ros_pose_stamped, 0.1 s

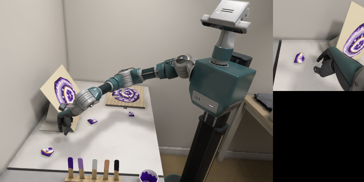R 631 -353 880, 21 17 -96, 34 -94 -9, 9, tips 15 30 124, 15 64 126, 6 44 74, -10 40 66, -21 40 59. Base. Camera 805 391 1512, -55 -69 -47, -81 58 10
pose: {position: {x: 0.6308, y: -0.3525, z: 0.8801}, orientation: {x: -0.976, y: -0.168, z: -0.121, w: 0.065}}
gripper: {position: 0.0086}
thumb: {thumb_x: 0.0151, thumb_y: 0.0304, thumb_z: 0.1242}
index: {index_x: 0.0153, index_y: 0.0640, index_z: 0.1256}
middle: {middle_x: 0.0061, middle_y: 0.0440, middle_z: 0.0740}
ring: {ring_x: -0.0102, ring_y: 0.0399, ring_z: 0.0659}
little: {little_x: -0.0213, little_y: 0.0395, little_z: 0.0591}
base: {forward: 0.0000, left: 0.0000, turn_left: 0.000}

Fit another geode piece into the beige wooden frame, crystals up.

pose: {position: {x: 0.6861, y: -0.3417, z: 0.8751}, orientation: {x: -0.954, y: -0.260, z: -0.141, w: 0.057}}
gripper: {position: 0.0082}
thumb: {thumb_x: 0.0152, thumb_y: 0.0306, thumb_z: 0.1243}
index: {index_x: 0.0147, index_y: 0.0641, index_z: 0.1255}
middle: {middle_x: 0.0057, middle_y: 0.0432, middle_z: 0.0736}
ring: {ring_x: -0.0103, ring_y: 0.0399, ring_z: 0.0658}
little: {little_x: -0.0209, little_y: 0.0396, little_z: 0.0593}
base: {forward: -0.0001, left: -0.0001, turn_left: 0.000}
